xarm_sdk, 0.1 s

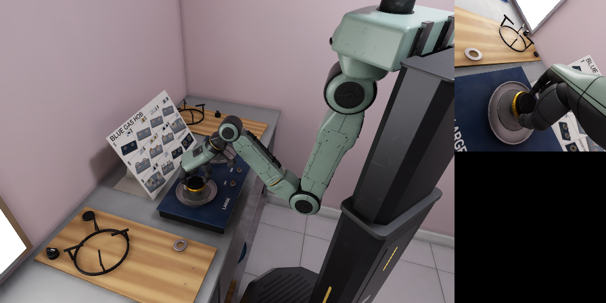R 406 286 121, 17 -7 -98, 38 93 0, 32, tips 20 21 149, 19 91 150, 8 54 76, -14 52 67. Base. Camera -322 630 865, 66 -44 -61, -54 -84 1
arm.set_servo_cartesian([405.6, 286.4, 121.1, -179.8, 10.7, 157.8])
arm.set_gripper_position(238)
arm.move_thumb(19.9, 21.1, 148.6)
arm.move_index(19.0, 91.3, 149.7)
arm.move_middle(8.2, 53.6, 75.7)
arm.move_ring(-13.7, 52.2, 67.4)
base.move(0.0, 0.0, 0.0)

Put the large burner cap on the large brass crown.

arm.set_servo_cartesian([405.2, 285.5, 119.4, -179.6, 10.6, 157.8])
arm.set_gripper_position(242)
arm.move_thumb(20.0, 21.1, 148.3)
arm.move_index(18.9, 91.6, 149.1)
arm.move_middle(8.2, 52.9, 76.3)
arm.move_ring(-13.7, 52.3, 67.4)
